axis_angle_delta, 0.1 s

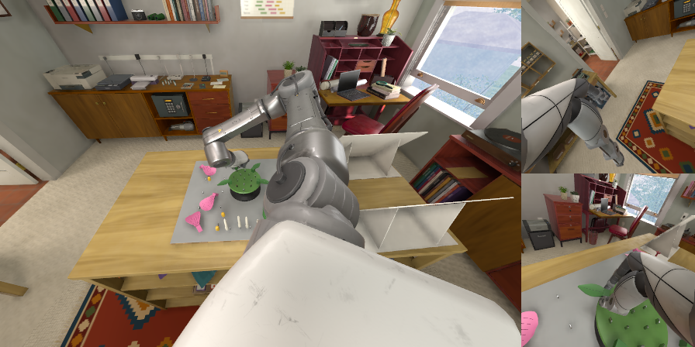R 462 -585 123, 32 -20 -93, -47 -88 2, 4, tips 16 36 134, 17 63 136, 7 49 68, -11 47 60. L 588 191 483, 0 0 -100, -100 0 0, 104, tips 9 10 133, 25 -112 135, 6 -113 135, -11 -113 131. Base. Head -65 45. Camera 91 -75 698, 30 -64 -71, -90 -43 0

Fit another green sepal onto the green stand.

right position: -0.1 0.0 0.0; rotation: 0.26 0.43 -0.87 0.1; gripper: 0.0; thumb: 0.1 1.5 -0.5; index: 0.2 -1.5 -0.5; middle: 0.0 0.0 0.0; ring: 0.0 -0.1 0.0
left position: -0.1 0.0 0.0; rotation: -0.48 -0.87 0.05 0.1
base: 0.0 0.0 0.0
head: 0.2 0.0
